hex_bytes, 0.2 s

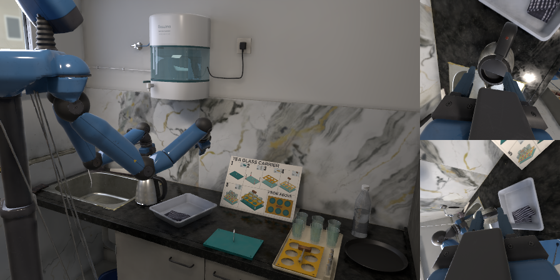R -42 423 1558, -9 67 73, 50 67 -55, 34. L -330 587 1783, 13 98 12, -42 17 -89, 65. Base. Camera 810, 0 23 97, 100 -2 0

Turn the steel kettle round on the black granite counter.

800800800800800800A3D8DC82C8627777D18734EF800800800
